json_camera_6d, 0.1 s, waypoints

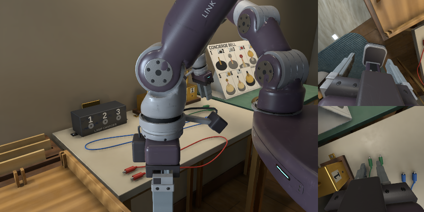R 220 -48 1212, 28 84 46, 50 29 -82, 32. L 7 155 440, 1 94 34, 1 -34 94, 94. Base. Camera 434, -1 -94 -34
{"right": {"position": [0.220, -0.048, 1.212], "rotation": [0.823, -0.458, 0.336, 0.496, 0.289, -0.819], "gripper": 0.032}, "left": {"position": [0.007, 0.155, 0.440], "rotation": [-1.000, 0.009, 0.009, 0.006, -0.341, 0.940], "gripper": 0.094}, "base": [0.000, 0.000, 0.000]}

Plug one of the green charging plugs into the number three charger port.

{"right": {"position": [0.217, -0.015, 1.228], "rotation": [0.817, -0.462, 0.346, 0.505, 0.284, -0.815], "gripper": 0.032}, "left": {"position": [0.006, 0.156, 0.440], "rotation": [-1.000, 0.008, 0.010, 0.006, -0.343, 0.939], "gripper": 0.094}, "base": [0.000, 0.000, 0.000]}
